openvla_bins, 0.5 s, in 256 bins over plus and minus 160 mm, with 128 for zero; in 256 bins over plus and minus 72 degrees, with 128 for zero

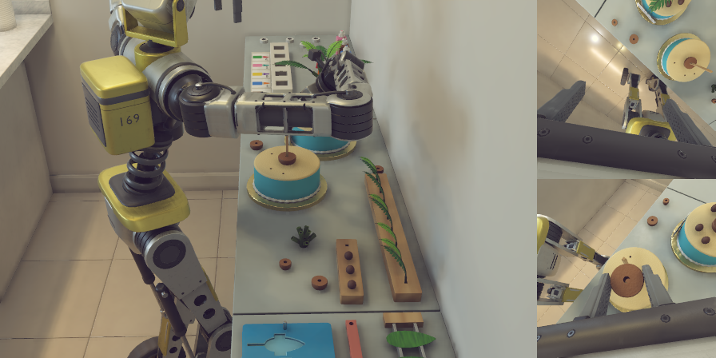R 80 -174 1664, -49 40 77, 66 -41 63, 44. L -111 -452 1765, 1 84 54, 48 47 -74, 110. Base. Camera 1001, -1 -84 -54

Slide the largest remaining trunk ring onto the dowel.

108 120 142 128 128 128 98 128 128 128 128 128 128 255 128 128 128
